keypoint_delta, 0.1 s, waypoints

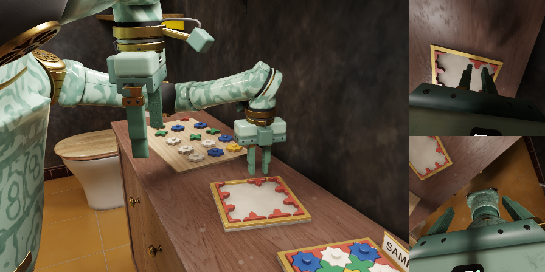R -86 169 457, 0 100 0, -4 0 -100, 110. L 120 360 711, 0 100 1, 99 0 17, 22. Base. Camera 1169, -1 36 93, 100 3 0

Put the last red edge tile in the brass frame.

R500500500 L470490570499500503501500497 B500500500
